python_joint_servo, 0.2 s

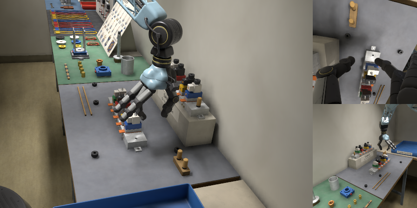R joints 18 52 -42 88 36 57 126, 579 -527 143, -5 1 -100, -96 28 5, 57, tips 0 -41 176, 30 125 157, 0 39 178, -30 124 157. Torso joints 530. Camera -73 -1199 681, 62 63 -47, 74 -66 9
arm.servo_j([0.319, 0.906, -0.727, 1.530, 0.627, 0.996, 2.202])
arm.gripper.move(0.057)
arm.move_thumb(0.000, -0.041, 0.176)
arm.move_index(0.030, 0.125, 0.157)
arm.move_middle(0.000, 0.039, 0.178)
arm.move_ring(-0.030, 0.124, 0.157)
torso.move(0.530)

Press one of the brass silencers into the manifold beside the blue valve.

arm.servo_j([0.423, 0.975, -0.709, 1.375, 0.611, 1.066, 2.143])
